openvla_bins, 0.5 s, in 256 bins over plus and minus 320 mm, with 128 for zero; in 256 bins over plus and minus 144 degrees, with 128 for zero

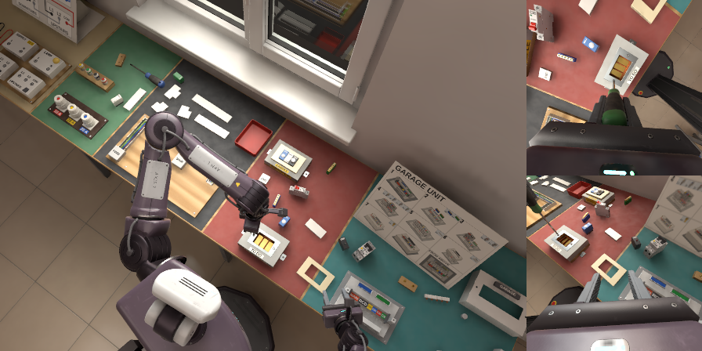R 226 377 1296, -8 -38 92, 99 -10 4, 50. L -32 161 1361, -4 40 91, -19 90 -40, 29. Base. Camera 1508, 1 -38 -92

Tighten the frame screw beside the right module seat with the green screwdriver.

128 128 128 128 128 128 116 129 126 121 128 125 120 1 128 128 128
